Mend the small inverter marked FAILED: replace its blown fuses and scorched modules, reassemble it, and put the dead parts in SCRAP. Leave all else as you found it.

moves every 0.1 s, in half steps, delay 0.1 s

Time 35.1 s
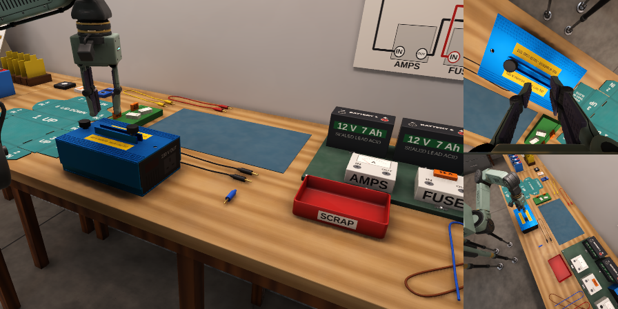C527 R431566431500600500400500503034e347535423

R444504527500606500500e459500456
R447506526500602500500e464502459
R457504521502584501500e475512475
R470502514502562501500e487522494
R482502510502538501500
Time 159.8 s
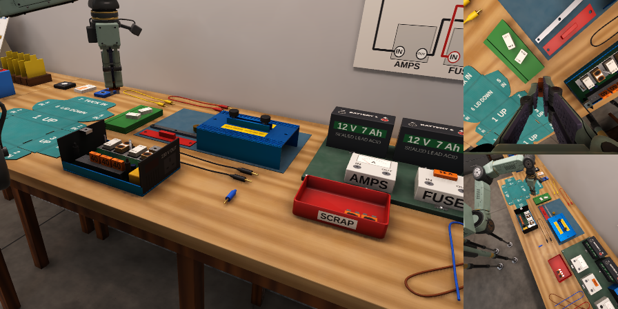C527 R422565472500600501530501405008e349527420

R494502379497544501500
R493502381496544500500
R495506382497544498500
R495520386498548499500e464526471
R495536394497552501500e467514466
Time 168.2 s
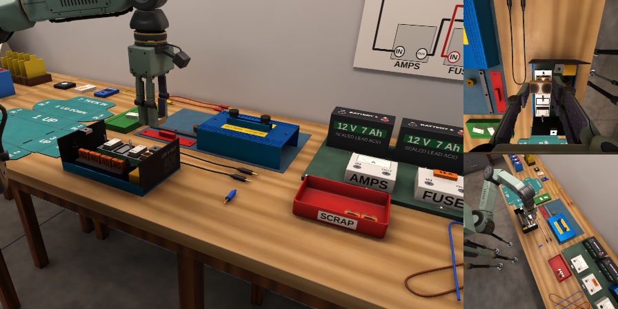C527 R467570426499600500456500410039e383525437

R619502456e626502523
R620500457e631512517
R619500458e626510505
R617502459
R618502457
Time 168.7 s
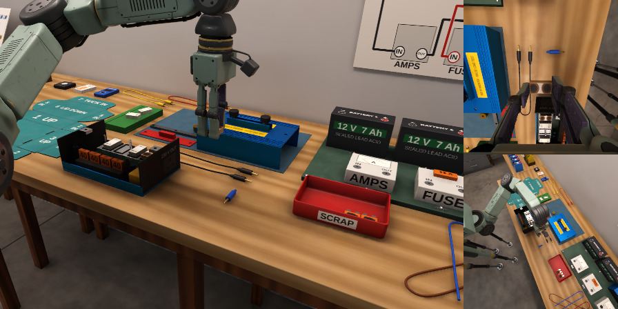C527 R499570413499600500457499410039e418526439

R620502457501498498500
R620502457
R619506458
R616524461
R604544465500498496500
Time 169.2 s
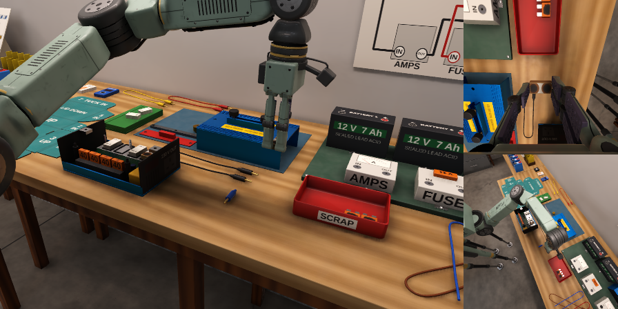C527 R531571401499600500458499409039e450527426

R571564476
R538572488
R514550499
R503520502
R499502502500500500500
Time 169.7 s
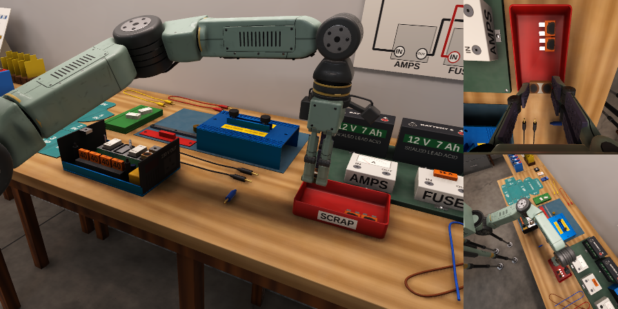C527 R544584396500600500459500409039e458533423

hold
R504502498
R523502489
R541500483
R532500487
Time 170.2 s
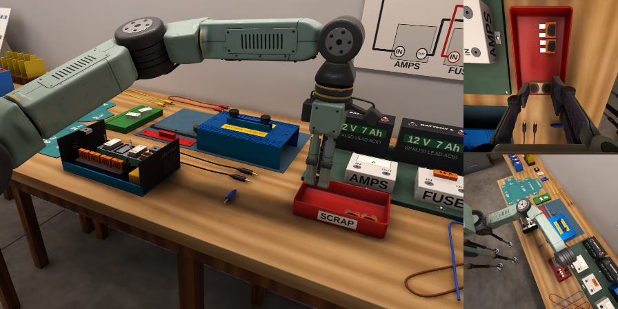C527 R548584394500600500459500409039e463534419

hold
hold
hold
R503518499
R503538499
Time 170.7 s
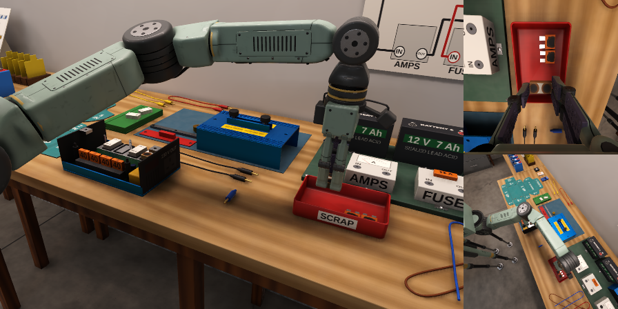C527 R550585393500600500459500409039e464535418

R503548499
R502546501
R500538500
R500526500
R500514500
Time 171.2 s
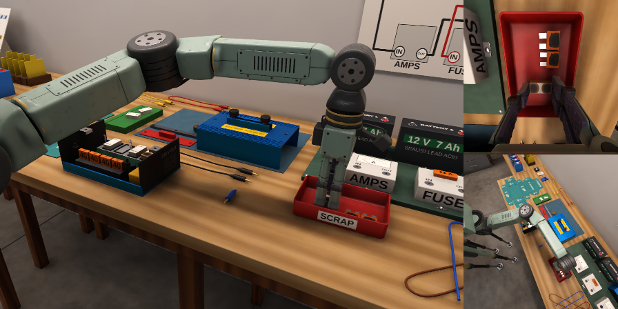C527 R551596393500600500459500409039e465540420

hold
hold
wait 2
R500500500500500500510
R500500500500500500509
hold
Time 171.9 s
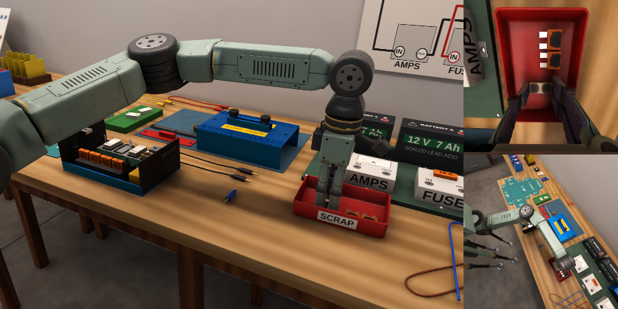C527 R551598393500600500459500409042e465540420

hold
R500494500
R500470500
R500438500500498500500
R497408501500490500500
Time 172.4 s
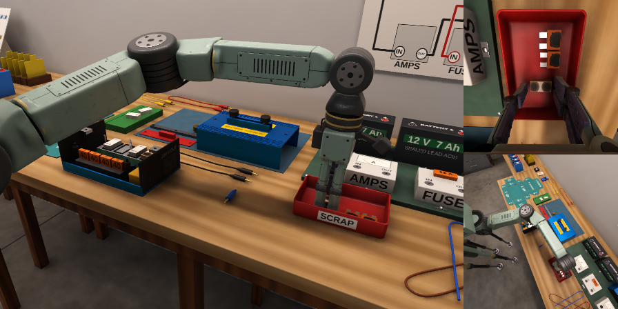C527 R551593393500600500459500409048e464537419

R491396506500480500500
R463414529500468500500
R432444557500462500500
R412472575499462502500
R407492575499466502500
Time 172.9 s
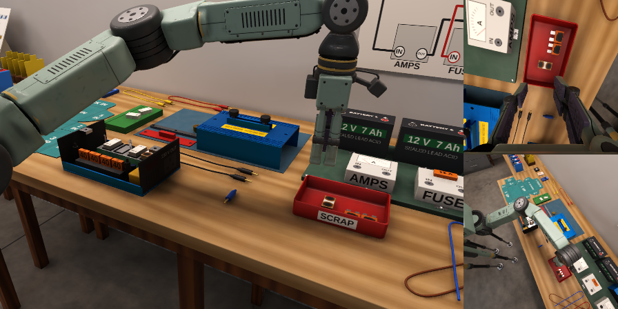C527 R541572402501600500483500401048e451526425

R407500575499468502500
R403502579499466502500e404514554
R405502578499468502500e408522547
R407502579499468502500e404510535
R405500578501468503500e403500525
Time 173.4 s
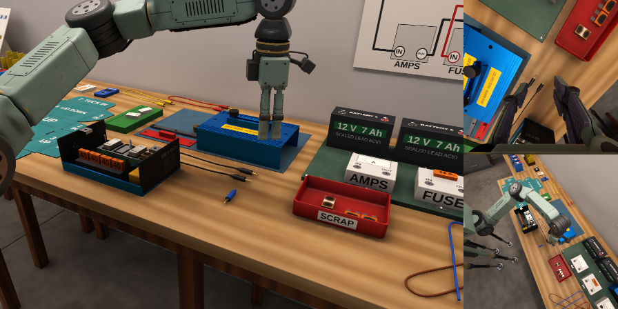C527 R516571423501600500514500401048e425527438

R404502577501468503500
R406502576500468500500
R406500576500468500500
R406500576499468502500
R407500575499468502500
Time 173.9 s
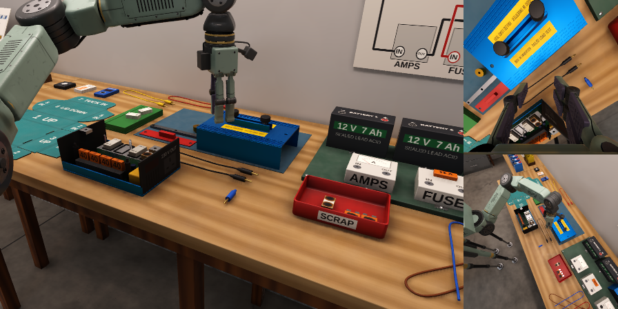C527 R490571445501600500544500410048e398528441

R405500578501466503500
R405500578502466501500
R405500578500468500500
R406500576500468500500
R409500576501468503500
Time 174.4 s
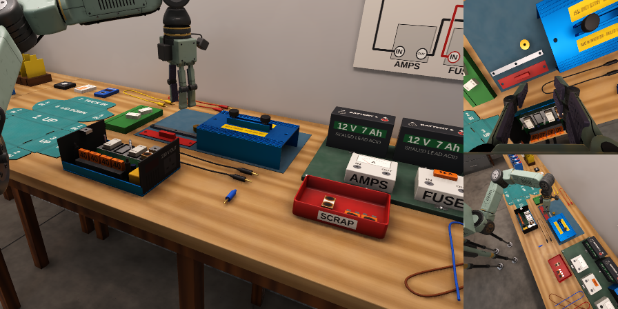C527 R464571466501600500569499428048e378529437

R409500576501468503500
R405500578500468500500
R406504576500468500503
R407518575502464501500
R416534568502462501500
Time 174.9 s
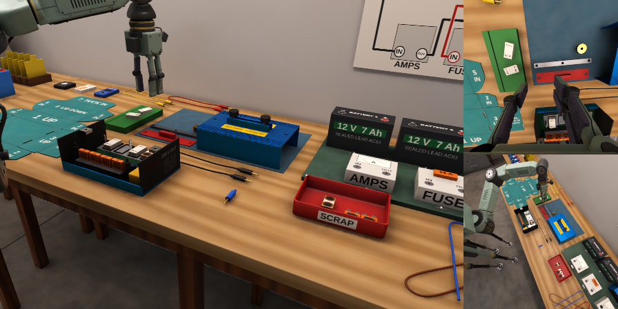C527 R439572488501600499588499453050e368531434

R442550549502466501500
R470558526502474501500
R489542510502484501500
R499514502
hold
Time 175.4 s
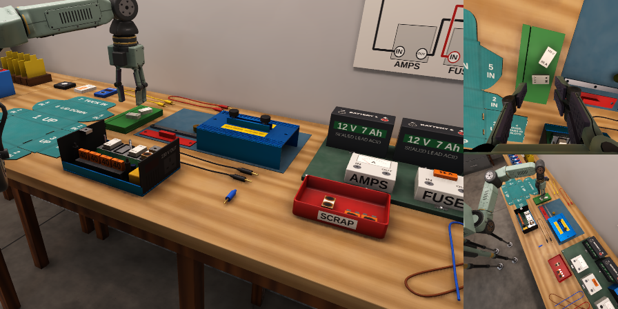C527 R428583497500600500597500476051e364535434

hold
R500518500
R500536500499502502500
R500542500
R502536501
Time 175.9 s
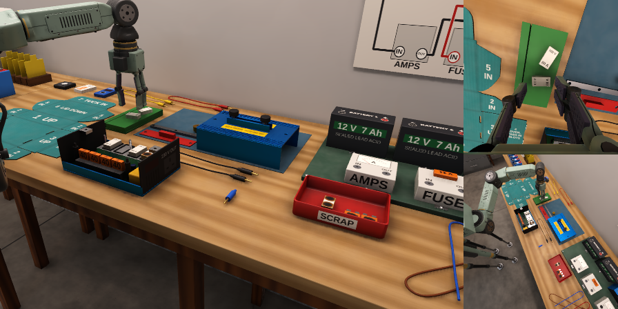C527 R428588497499600500597501475051e363538435

R500526500
R500518500
hold
R500502500
R500500500501500498460
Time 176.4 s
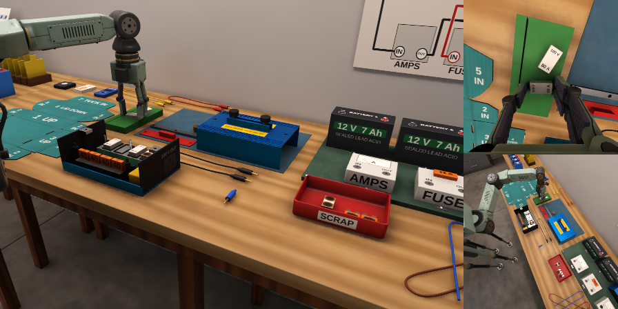C527 R428594497499600500597501475051e363540435

R500500500500500500460
R500500500500500500460
R501500498500500500460
R500500500500500500460
R500500500
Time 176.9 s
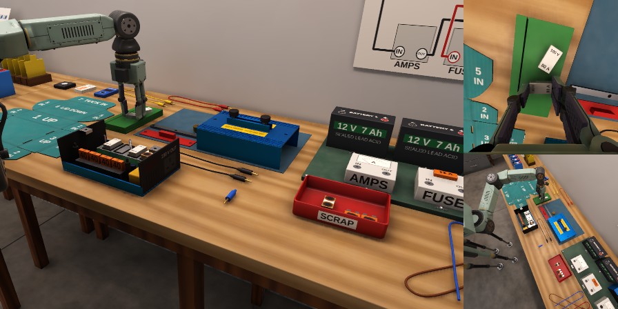C527 R428594497500600500597500475039e362540435

hold
hold
hold
hold
R500472500500502500500
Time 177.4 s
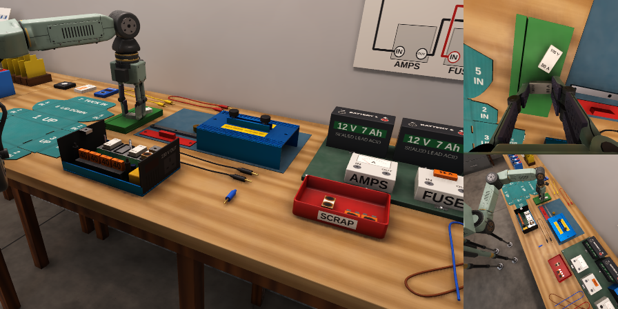C527 R428594497500600500597500475039e362540435

R500444496500512500500
R506434475498542499500
R509442451500570500500
R513464421500584500500e469500481
R518484398498588499500
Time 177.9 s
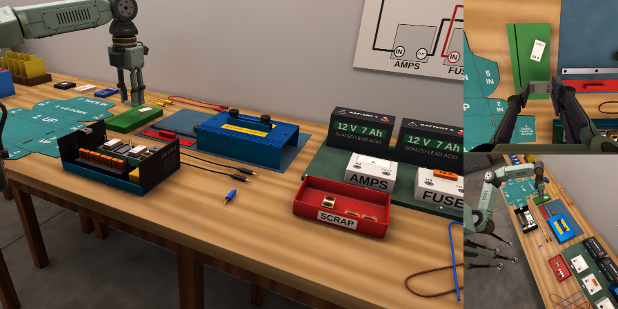C527 R429580489500600501580501441039e359535432

R520496390497586501500
R521500386497586501500
R520502388498584499500
R520502388498584499500e477502484
R520500390497582501500e484488483
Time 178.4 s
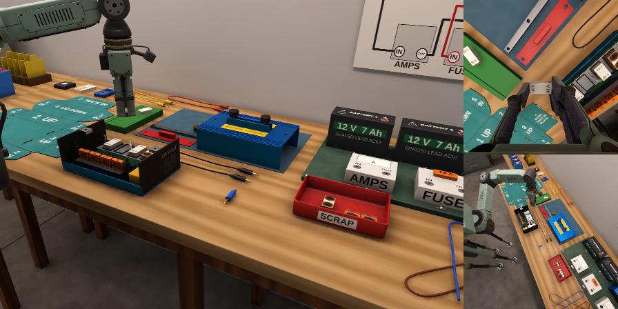C527 R434579459501600501512501401039e351538427

R520500395497578501500e493498493
R514502420498560499500e497510501
R510502445498542499500
R506500471497522501500
hold
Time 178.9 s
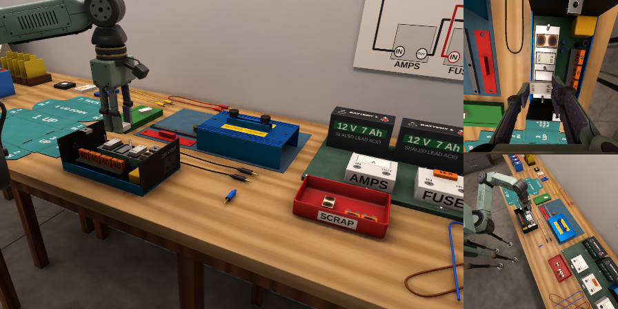C527 R437579437501600501456501410039e350538426

hold
hold
R500524500
R502544501499500497500
R502546501
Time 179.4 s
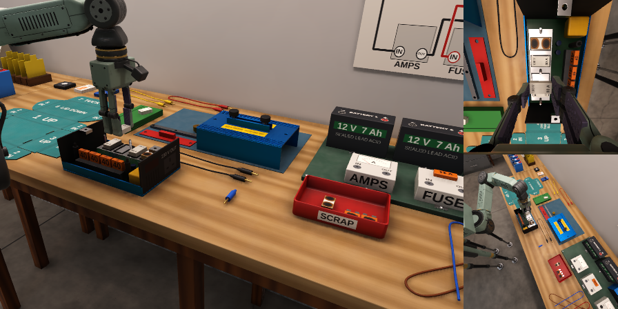C527 R438583437500600500455500411039e349541427

R500536500
R500528500
R500520500
R500510500
R500504500
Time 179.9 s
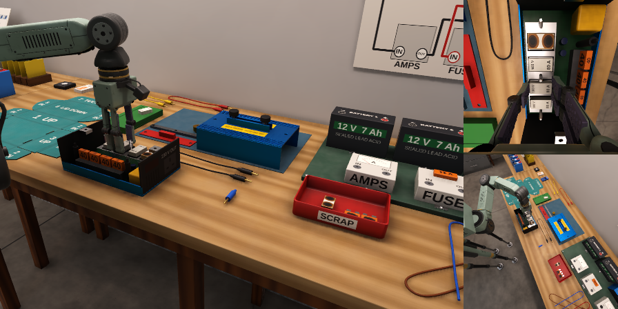C527 R438591437501600499455500411039e348544427

hold
hold
R500502500500498500510
hold
R500502500500500500500
hold
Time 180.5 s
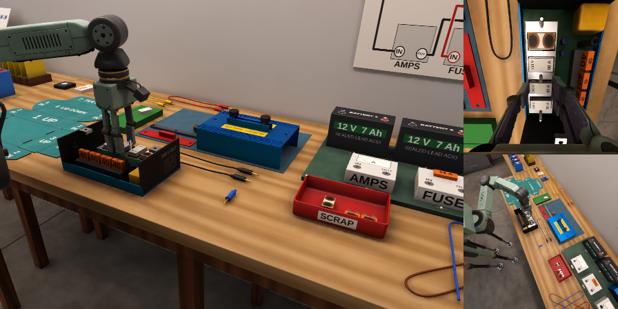C527 R438591437501600500456500410046e348544427

hold
hold
R500480500
R500448500
R521436489500500500503
